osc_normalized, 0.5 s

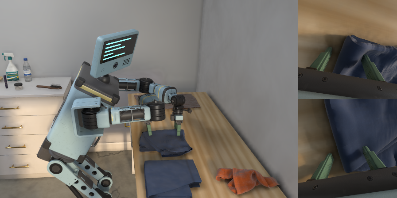R 398 42 848, 16 -20 -97, 0 -98 20, 72. L 577 33 846, -1 -18 -98, 0 -98 18, 72. Base. Camera 209 -1624 1772, 10 92 -38, 99 -10 1

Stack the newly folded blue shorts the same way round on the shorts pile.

[0.000, 0.001, -0.047, 0.000, 0.000, 0.000, -0.31, -0.001, -0.001, -0.045, 0.000, 0.000, 0.000, -0.32, 0.000, 0.000, 0.000]
